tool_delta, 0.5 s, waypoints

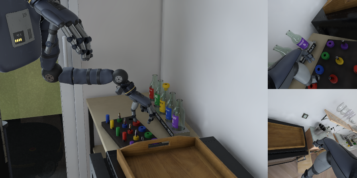R -168 253 913, 0 100 0, 93 0 -36, 96, tips 15 -12 123, 21 106 124, 4 106 125, -13 107 122, -28 104 102. L 37 744 1523, 0 100 0, -98 0 19, 48, tips 15 -16 125, 24 -78 125, 7 -78 125, -10 -40 66, -22 -39 59. Base. Camera 819, 0 36 93, 100 0 0

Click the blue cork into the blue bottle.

R500500500 L500499535500500500490t500495500i500505500m499505500r500500500l500500500 B500500500
